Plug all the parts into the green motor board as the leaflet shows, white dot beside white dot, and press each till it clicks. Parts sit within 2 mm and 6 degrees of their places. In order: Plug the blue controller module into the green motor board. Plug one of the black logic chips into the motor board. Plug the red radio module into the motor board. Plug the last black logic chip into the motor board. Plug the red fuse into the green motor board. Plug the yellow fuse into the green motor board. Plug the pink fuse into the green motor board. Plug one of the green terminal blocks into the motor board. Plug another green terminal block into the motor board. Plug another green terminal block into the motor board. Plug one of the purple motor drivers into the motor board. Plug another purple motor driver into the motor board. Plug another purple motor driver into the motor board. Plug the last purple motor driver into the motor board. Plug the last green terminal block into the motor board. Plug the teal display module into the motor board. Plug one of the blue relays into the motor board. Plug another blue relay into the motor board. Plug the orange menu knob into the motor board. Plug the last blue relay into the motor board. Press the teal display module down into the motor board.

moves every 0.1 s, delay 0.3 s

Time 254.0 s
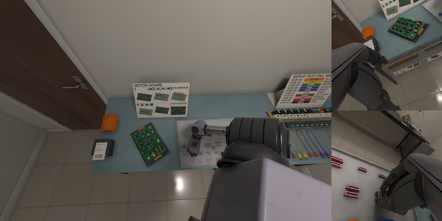C560 R550728294498599487470487406008t515535625i522560626m505556626r489540566l473537559e607631293 L426642192517597483513480403096t515512623i526395624m505394625r484394622l460398603e463628120 E436560

Rt502521492i499487495m500491495
Rt503521492i499485494m500494497r500500497
R500500501496500499500t504522491i499484494r500500497l500500498
R500500503489500499500l500500498
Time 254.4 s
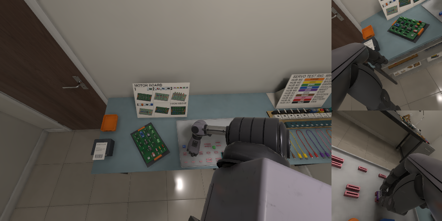C560 R550728294498599487470487406002t514538624i522559626m505551623r489540565l473538558e607631293 L426642192517597483513480403096t515512623i526395624m505394625r484394622l460398603e463628120 E436560

R500500505483500499500r500500497l500500498
R500500506482500499500i499483493r500501497l500501498
R500501507482500499500
R500501507482500499500t505524489i498480491m500493496r500501498l500501498
